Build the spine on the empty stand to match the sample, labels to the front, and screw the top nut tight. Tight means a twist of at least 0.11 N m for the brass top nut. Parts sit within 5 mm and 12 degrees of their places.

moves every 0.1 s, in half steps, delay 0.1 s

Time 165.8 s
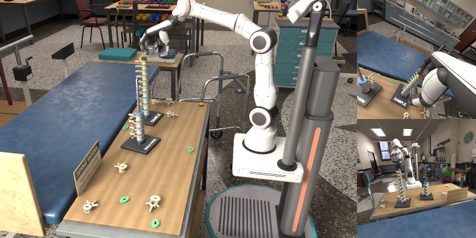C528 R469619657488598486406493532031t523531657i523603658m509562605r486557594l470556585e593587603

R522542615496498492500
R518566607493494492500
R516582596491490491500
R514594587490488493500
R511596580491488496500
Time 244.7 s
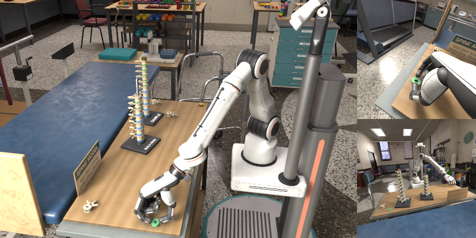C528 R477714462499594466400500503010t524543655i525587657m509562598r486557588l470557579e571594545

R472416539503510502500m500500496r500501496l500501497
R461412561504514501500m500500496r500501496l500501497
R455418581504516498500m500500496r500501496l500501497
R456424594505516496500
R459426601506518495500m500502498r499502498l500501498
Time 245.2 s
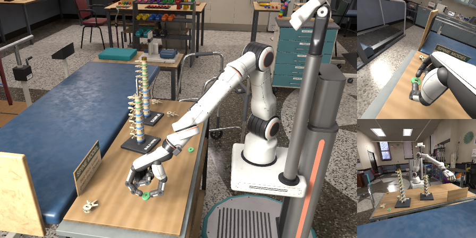C528 R466691480495595469401500517010t524543655i525587657m509562591r486558581l469559574e579589557

R463428604505518494500
R468430605503516492500
R471428608504514495500t500507497m500501499r500502499l500500499
R475426608504512495500
R479426606502510494500
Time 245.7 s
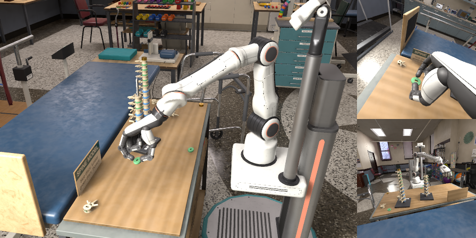C528 R458672509496596472405505530011t524543655i525587657m509564589r486561580l469559572e585587565

R482424606501508496500
R484418607501508498500
R489416603500506500500
R494410600499506502500
R501408597499504504500
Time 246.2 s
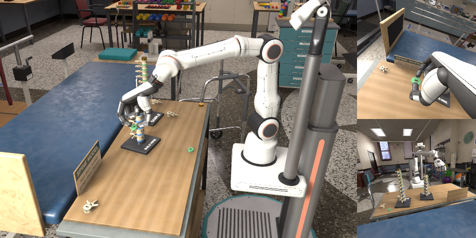C528 R455653533496596471407507536011t524543655i525587657m509564589r486561580l469559572e590586569

R506406596499504504500
R510408594498504503500
R514410597496504505500
R515416602498504506500
R510428609499504504500
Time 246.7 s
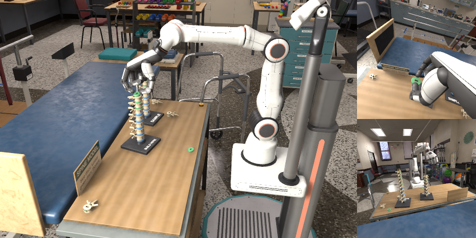C528 R457628559491594467408505539011t524543655i525587657m509564589r486561580l469559572e597586571

R505442615499504504500
R502460623
R500476626503502502500
R497490616503504502500
R497500599
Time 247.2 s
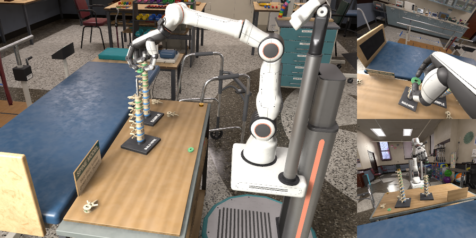C528 R458616594487594468409502541011t524543655i525587657m509564589r486561580l469559572e593586573

R497510575503502502500
R496516554503502502500
R494520518
R490522493
R493514485
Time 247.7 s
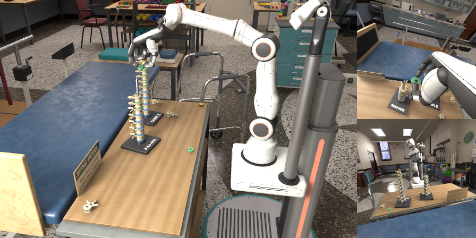C528 R456620606486594468409500542011t524543655i525587657m509564589r486561580l469559572e589586575

hold
hold
R499498492
R494500481498500499500
R490504470497498498500
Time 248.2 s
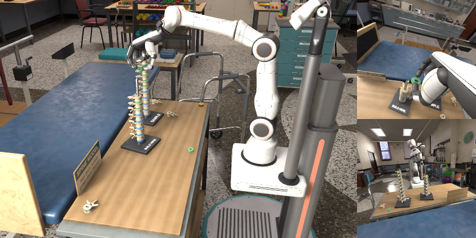C528 R455621602486594469409500542011t524543655i525587657m509564589r486561580l469559572e590586574

R489506465498498496500
R491510471
R496512482
R500512493
R502508497497500500500i501494498
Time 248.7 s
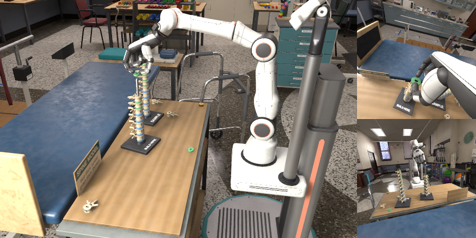C528 R452624596488594468409503542011t524543655i525587657m509564589r486561580l469559572e588586574

R501508498
R502508501
R502504501
hold
hold
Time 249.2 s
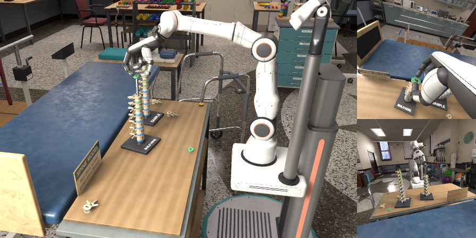C528 R452626596488594467409503542011t524543655i525587657m509564589r486561580l469559572e589586574

hold
R502506501
R502514501
R503516500
R503516500
R503524500
R502534501
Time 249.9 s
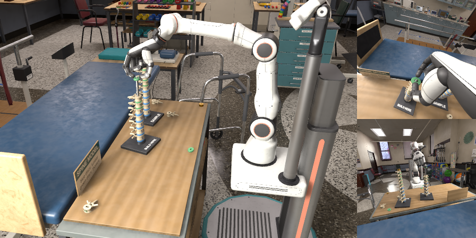C528 R452630596488594467409503541011t524543655i525587657m509564589r486561580l469559572e590586574

R502550501
R502564501
R503564500
R503550500
R503534500
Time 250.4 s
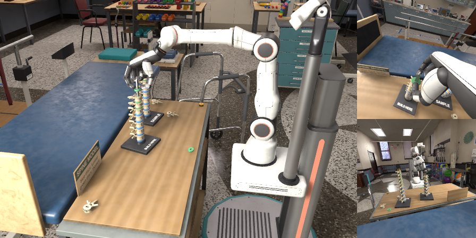C528 R452645596488594467409503541011t524543655i525587657m509564589r486561580l469559572e590586573

R502518501t501505498i501495498
R502506501t500502499i500498499
R503502500t500499500i500501500
Rt500498500i500502500
Rt500497500i500503500
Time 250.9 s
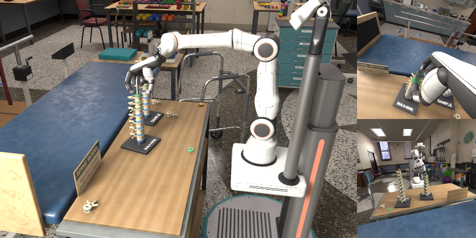C528 R452649596488594467409503541011t524543655i525587657m509564589r486561580l469559572e590586573

R500498500t500494500i499507500m500499505r500499502l500499502
Rt500497500i499506499m500499508r500497508l501497508
Rm500499508r500498506l501498505
Rm500500508r500496506l502497505
R503490502m500499507r500497505l501498504
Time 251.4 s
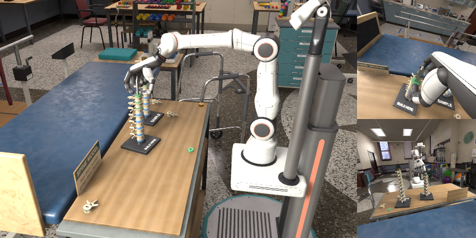C528 R452649596488594467409503541019t524538654i524595657m509563596r486559586l469557578e590586573

R502472504500502500500i500499500m500499506l501498504
R507462515498504499500m500499504r500500503
R515464531498510496500r500501502l500500502
R528484553494520491500t499495500i499505500r500501502l500501502
R541510572491530486500r500501502
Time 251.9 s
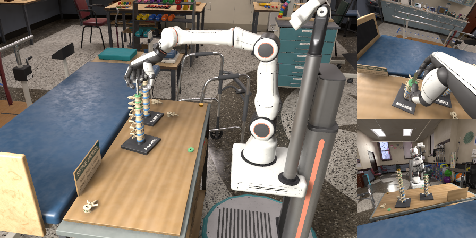C528 R454643599488593466411505545018t524539655i524594656m509561605r486556592l470554583e591586573

R552534588487540481500
R561550596487546481500t500499500i500501500
R563560600489550482500
R561562604491552481500
R551558609495552484500
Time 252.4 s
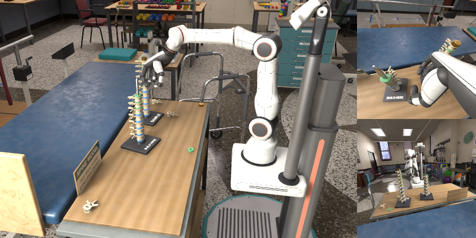C528 R467652622487591460436523573025t523534654i523599657m509562605r486557594l470555584e591586574

R540552615498550489500
R527548619502548494500
R516542623505544496500
R510538626507542500500
R508538627509542504500
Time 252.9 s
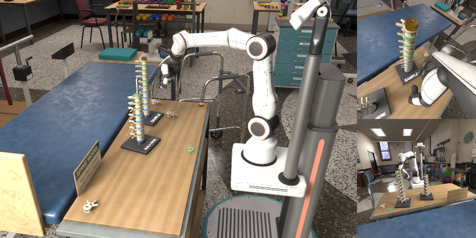C528 R477666657475591466480529593025t523534655i524599657m509562605r486557594l470555584e583588583

R510540621510540507500
R510544621512536507500
R506550618515530503500
R499556613520524500500
R487566607524516498500
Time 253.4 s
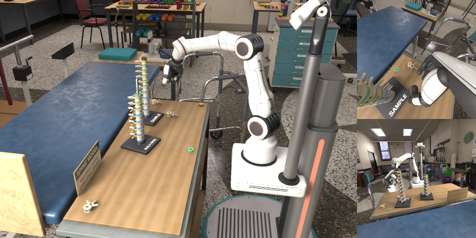C528 R478678691463592484509521597025t523534655i524599657m509562605r486557594l470555584e573593596

R475574598525508496500
R469578579525504496500
R468576554521500498500
R470564530514498501500
R478552513
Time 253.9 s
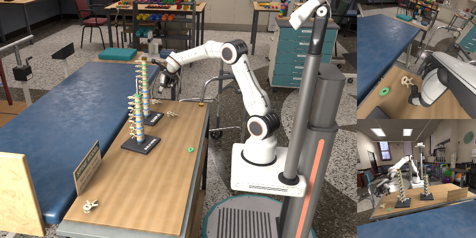C528 R472698714466594502514503599025t523534655i524599657m509562605r486557594l470555584e561603609

R488534503504500501500
R494514498
hold
hold
hold
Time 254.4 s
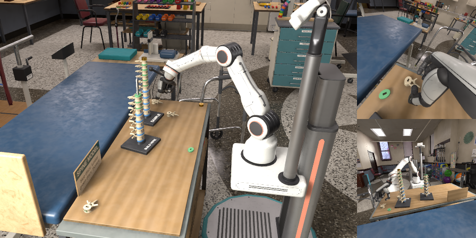C528 R469705715466594504513500599025t523534655i524599657m509562605r486557594l470555584e558605610

hold
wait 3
R489504502
R474512508
R467532511
R470548510
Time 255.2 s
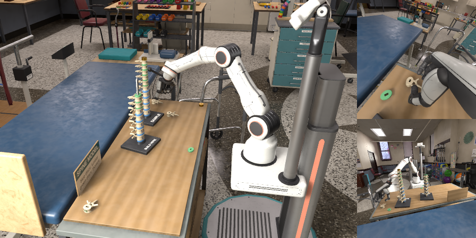C528 R466706716466594504513500599025t523534655i524599657m509562605r486557594l470555584e556607612

R484548505
R494534501t500504500i500497500
R501516498t501506500i501495500
R501504498i501495500
Ri501495500
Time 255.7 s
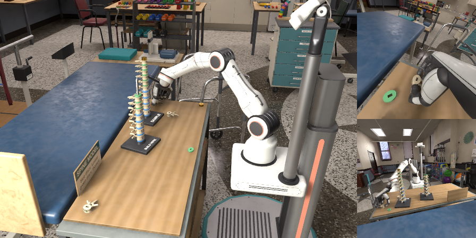C528 R462717718466594504513500599019t524538655i524596657m509562605r486557594l470555584e551613616

R501498498t500498500i500499500
Rt500500499i500498499m500500498r500500499l501501499
Rt500503498i501496497m500499495r500500496l501501496
Rt500505499i501495498
Rt500506499i500494499m500500495r500500496l501501496
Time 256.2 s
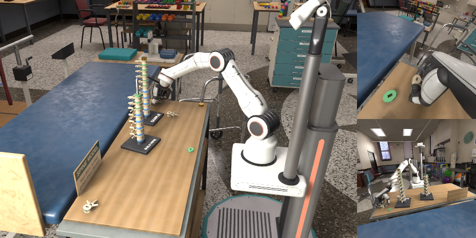C528 R462717718466594504513500599017t524538654i525593656m509561602r486557591l470556582e551613616

Ri500495499m500500495r500500496l501501497
Ri501494498r499500496l501501497
R501496498t500506498m500500496r499501496l500501497
R501486498m500500496r500501496l500500497
R501474498m500500496r500501496l500501497
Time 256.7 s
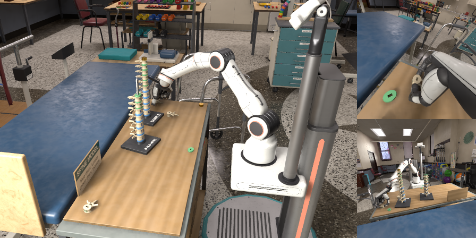C528 R462716718466594504513500599016t524539654i524593656m509561595r486558585l470558576e551613615

R501458498m500501496r500501496l500501497
R501452498
R501464498m500502498r499502498l500501498
R501484498
R500502500
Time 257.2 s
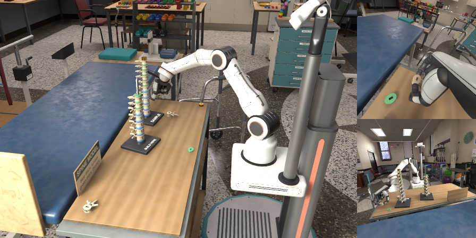C528 R462708718466594505514500599017t524539654i524593656m509562590r486559580l469559573e553610614

R501512498m500501499r500502499
hold
R501500498
hold
R501498498
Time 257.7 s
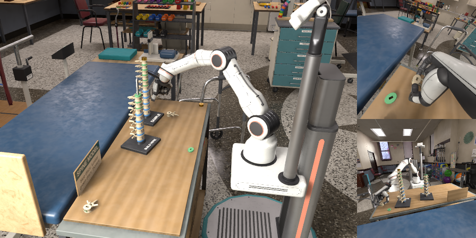C528 R462709718466594504513500599018t524539654i524593656m509564589r486561579l469559572e553611614

hold
R501492498
R501482498e500486500
R501470498e500472500
R501460498e499462502
R501456498e500460500
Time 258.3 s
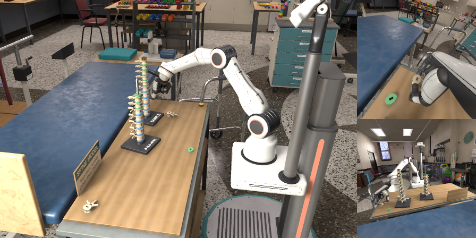C528 R462705718466594504513500599018t524539654i524593656m509564589r486561579l469559572e553606614

R501446498e501456498
R501446498e501456498
R501452498e500458500
R502460497e499460502
R502460497e500460500
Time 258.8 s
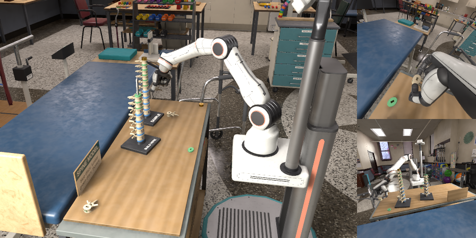C528 R462693718466594504513500599018t524539654i524593656m509564589r486561579l469559572e553596614

R501454498e500460500
R503458500e500462500
R503460500e499462502
R501458498e500460500
R501458498e498460499
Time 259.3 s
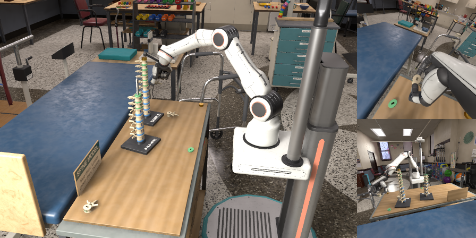C528 R462683718466594504513500599018t524539654i524593656m509564589r486561579l469559572e553585614

R502456497e500460500
R502460497e500462500
R501460498e497462500
R501458498e499460502
R501454498e500458500
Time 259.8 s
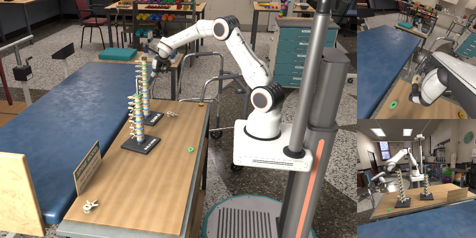C528 R462671718466594504513500599018t524539654i524593656m509564589r486561579l469559572e553572614

R501454498e500458500
R501458498e500460500
R501460498e499460502
R502460497e499460502
R502464497e499462502
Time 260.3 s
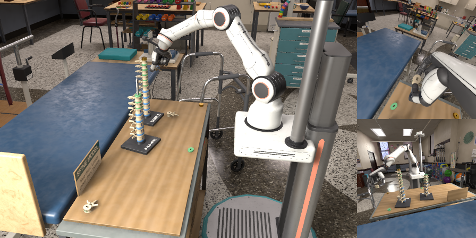C528 R462661718466594504513500599018t524539654i524593656m509564589r486561579l469559572e553563614

R501472498e496468502
R501482498e499482502
hold
hold
hold
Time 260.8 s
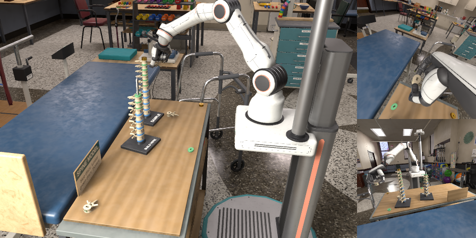C528 R462655718466594504513500599018t524539654i524593656m509564589r486561579l469559572e553557614

hold
hold
R497488490501496496500
R491474481500488490500
R485452469497480483500
R482436457495472479500
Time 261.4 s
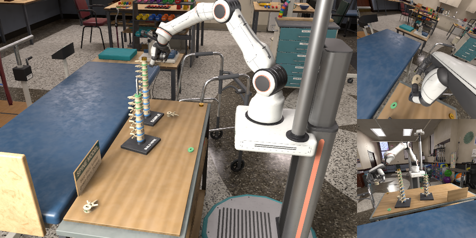C528 R460652715470595502508500600018t524539654i524593656m509564589r486561579l469559572e553556612

R479422447494464478500
R480414443492458477500
R482408440491454481500
R482408433490450483500
R484412427489446485500
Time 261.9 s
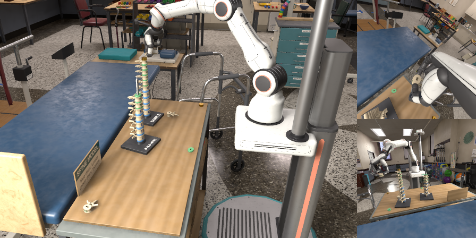C528 R456631700491599490473507596018t524539654i524593656m509564589r486561579l469559572e554552608

R483416421487442488500
R485430415487438491500
R486446411487436491500t502506498
R486464408484438491500
R486480408483440493500
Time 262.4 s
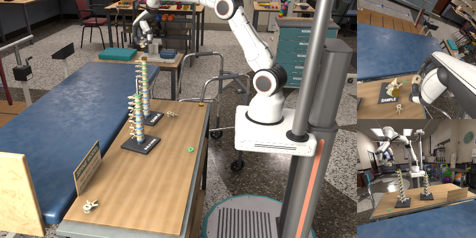C528 R453613678512598482428521566018t525539654i524593656m509564589r486561579l469559572e553552606

R486496408483438493500
R486504403482436494500
R486512403481438496500
R488516407482440497500
R490520406482440497500
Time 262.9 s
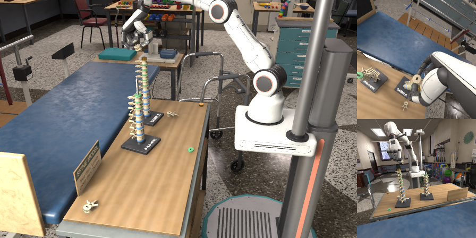C528 R449613653529594480406532513018t525539654i524593656m509564589r486561579l469559572e546557607

R491520404481438499500
R491518407480438503500t499506498
R490516409479440505500
R492512410481442506500
R493512408480440507500
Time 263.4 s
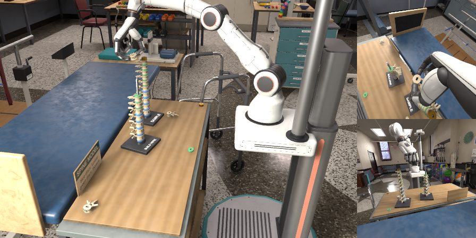C528 R446617631537592485413528460018t525540654i524593656m509564589r486561579l469559572e538564606

R494508409477442511500
R496510410476444512500
R500508418478452513500
R503508428481460513500
R509508447485472507500
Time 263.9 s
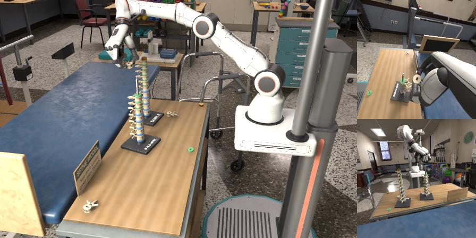C528 R444620605532594487447507415018t524540654i524593656m509564589r486561579l469559572e530571601

R512508464490482503500
R510506483494492501500
hold
hold
hold
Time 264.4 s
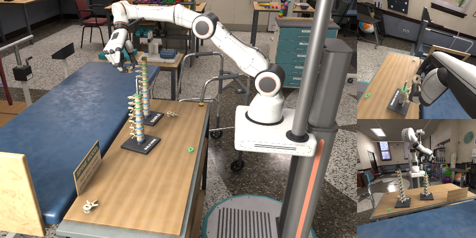C528 R445621598531594486458500409018t524540654i524593656m509564589r486561579l469559572e530570599

hold
hold
hold
R504500501
hold
hold
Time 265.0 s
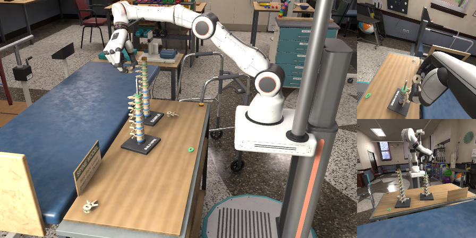C528 R445621599531594485458500409018t524540654i524593656m509564589r486561579l469559572e530570599

hold
R512498497502496501500
R523500492502492501500
R534502488502490501500
R539508487503490500500
R530512490
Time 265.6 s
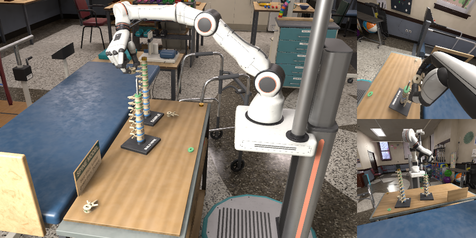C528 R449622597531594488462501407018t524540654i524593656m509564589r486561579l469559572e533565598

R516514495500498500500
R507514500
R504512501
R503510500
R503508500
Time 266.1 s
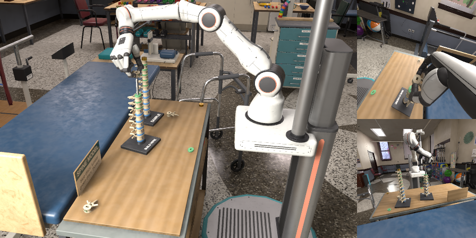C528 R453626596532594489465501406018t524540654i524593656m509564589r486561579l469559572e536561596

R503504500
hold
hold
hold
hold
R503506500
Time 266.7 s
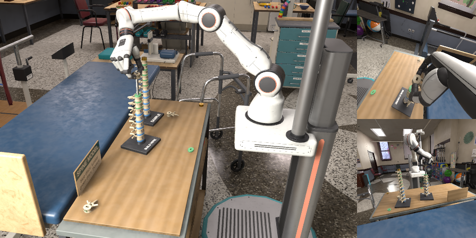C528 R453627596532594489465501406018t524540654i524593656m509564589r486561579l469559572e536561596

R503514500
R500520500
R501524498
R503540500
R503556500
